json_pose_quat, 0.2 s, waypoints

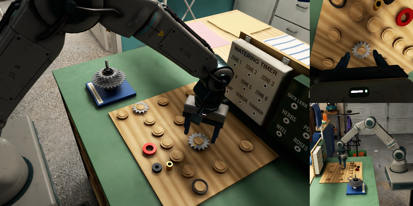R 592 -133 912, 0 1 -100, -59 81 1, 71. Base. Camera 230 -464 1461, 39 63 -67, 86 -51 1
{"arm": {"position": [0.592, -0.133, 0.912], "rotation": [0.000, -0.308, 0.951, 0.003], "gripper": 0.071}, "base": [0.000, 0.000, 0.000]}

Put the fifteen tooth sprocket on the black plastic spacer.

{"arm": {"position": [0.592, -0.132, 0.907], "rotation": [0.001, -0.306, 0.952, 0.002]}, "base": [0.000, 0.000, 0.001]}
